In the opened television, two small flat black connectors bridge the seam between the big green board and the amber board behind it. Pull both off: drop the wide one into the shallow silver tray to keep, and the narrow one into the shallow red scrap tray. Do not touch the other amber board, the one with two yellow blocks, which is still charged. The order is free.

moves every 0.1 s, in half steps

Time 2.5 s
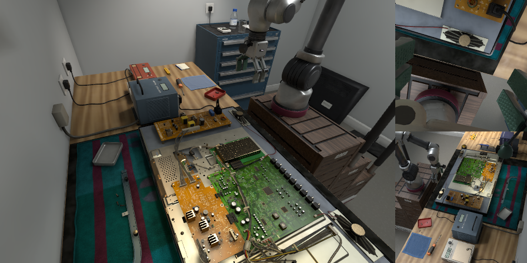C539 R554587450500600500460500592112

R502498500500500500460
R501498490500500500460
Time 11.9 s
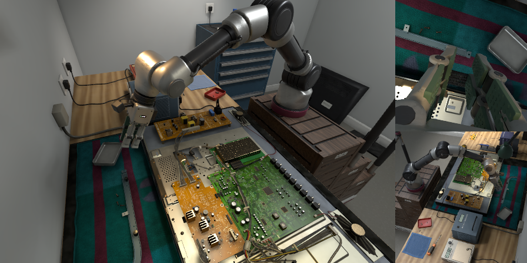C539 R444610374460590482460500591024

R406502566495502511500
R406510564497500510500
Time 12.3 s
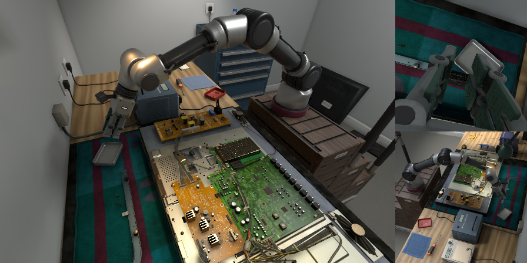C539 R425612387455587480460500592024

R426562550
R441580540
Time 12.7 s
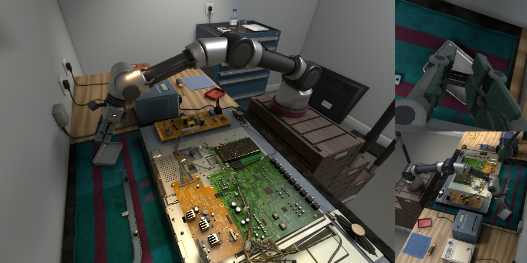C539 R412628396455587480460500592024

R491568505
R498546502
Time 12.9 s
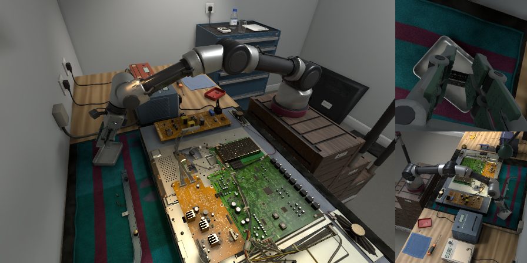C539 R410637397454587480460500592024

R502518500
hold
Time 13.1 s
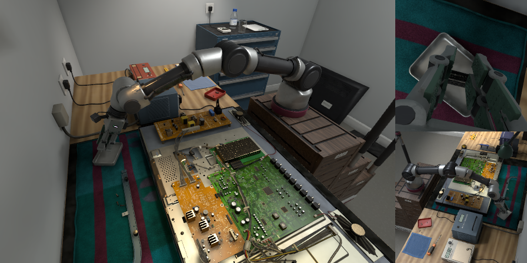C539 R410640397454587480460500592024

hold
hold
hold
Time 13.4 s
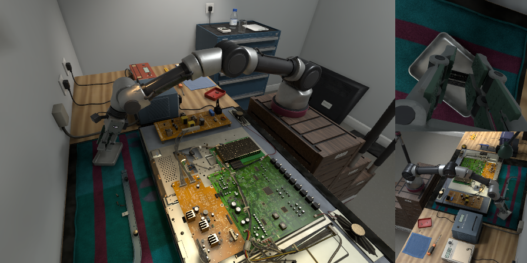C539 R410639397454587480460500592024

hold
R504496498
R504496496
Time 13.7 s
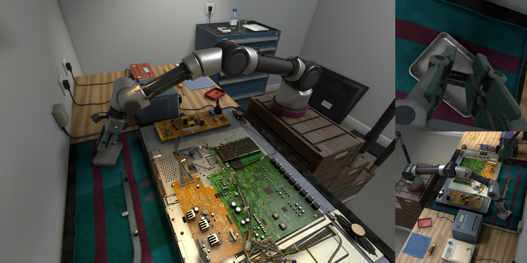C539 R410639397454587480460500592024

hold
hold
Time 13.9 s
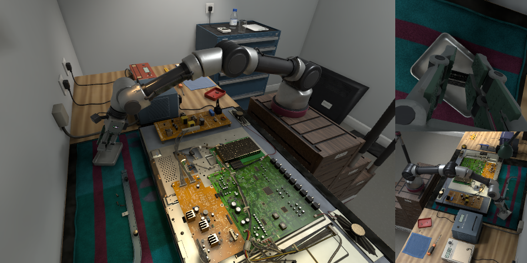C539 R410639396454587480460500592024

hold
R502498500
R502502500
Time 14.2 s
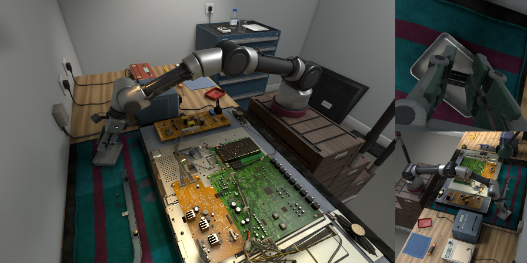C539 R410640396454587480460500592024

R502506500
R500508500
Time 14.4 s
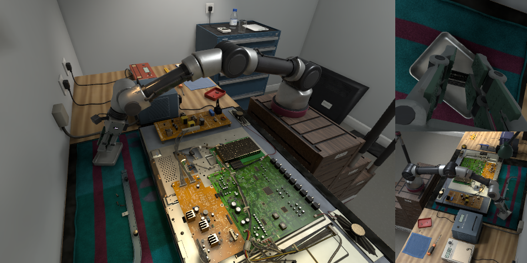C539 R410641396454587480460500592024

R500508500
R502506500
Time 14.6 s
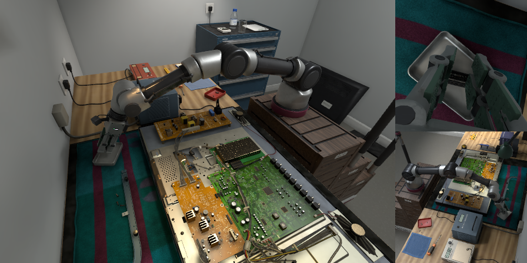C539 R410642396454587480460500592024

R502506498
R502506498
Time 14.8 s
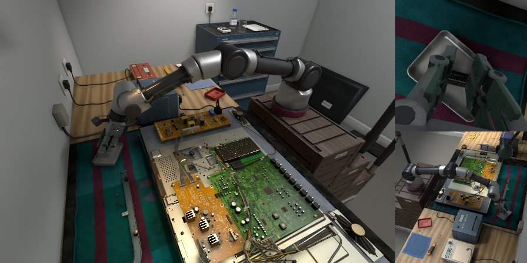C539 R410643396454587480460500592024

R500508500
R502508500
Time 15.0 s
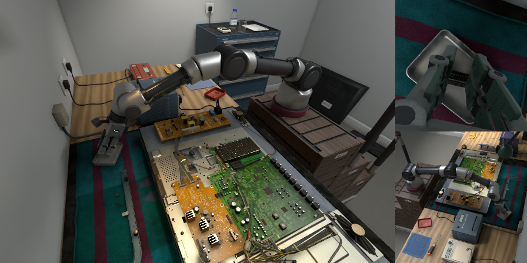C539 R410644396454587480460500592024

R502508500
R502506500
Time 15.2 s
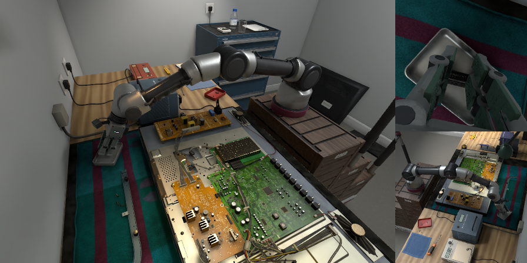C539 R410645396454587480460500592024

R500504500500500500510
hold
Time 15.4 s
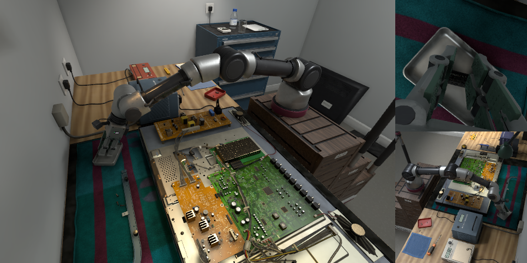C539 R410646396454587480460500592024

hold
hold
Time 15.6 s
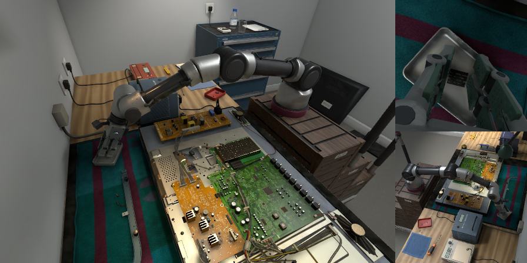C539 R409646396454587480460500592035

hold
hold
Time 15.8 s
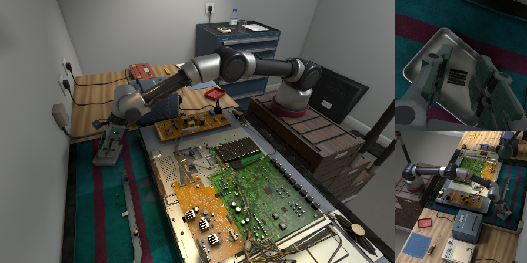C539 R409646396454587480460500592035

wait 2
R504480498
R506460499
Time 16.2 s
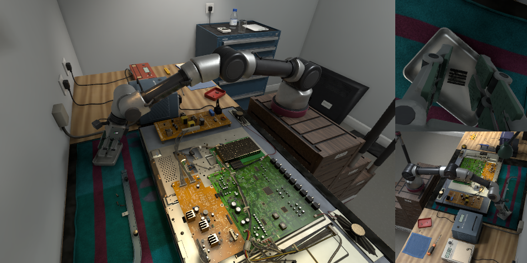C539 R410645396454587480460500592035

R508428497
R510410497
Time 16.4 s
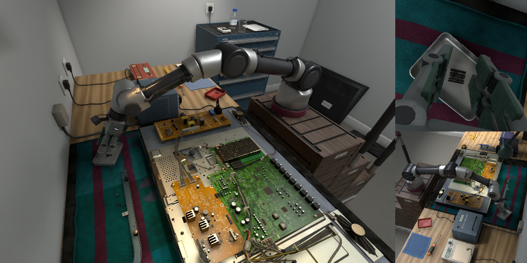C539 R410639396454587480460500592035

R521394490
R534396484500500498486
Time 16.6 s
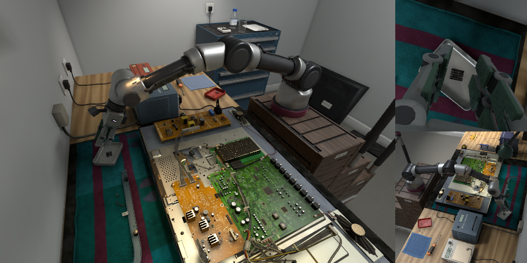C539 R412629395454587480460500592035

R556406470501500494500
R575424460503500490500
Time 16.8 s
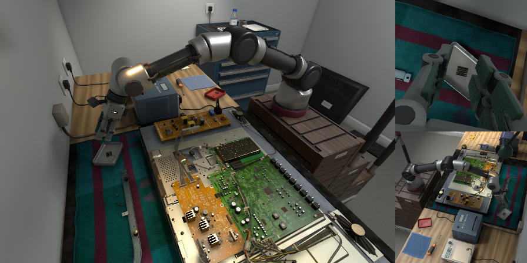C539 R417619392455587480460500592035

R590446450505500489500
R599462447508500485500
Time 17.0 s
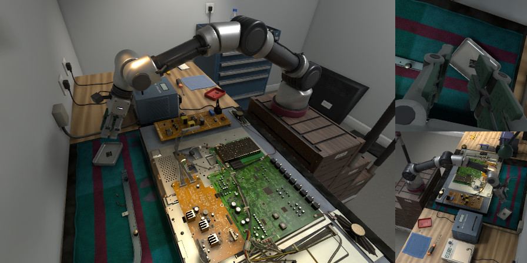C539 R425613387458589482460500592025

R603480443508500481500
R603488441508500479500
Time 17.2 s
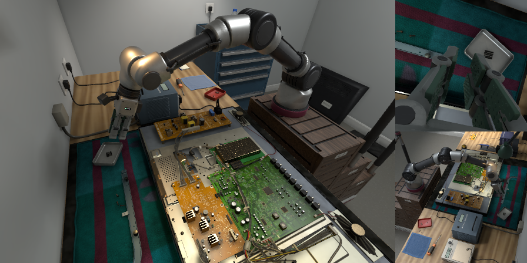C539 R436611382464592484460500592021

R603496441511500477500
R603498441511500475500
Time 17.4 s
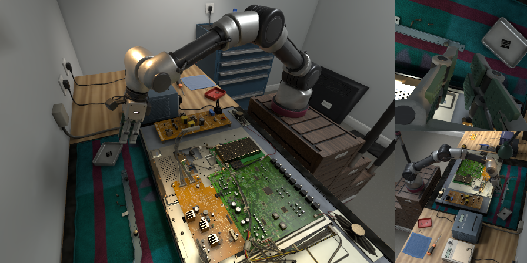C539 R446610376471595487460500592021

R603500441511500475500
R603500441509500477500
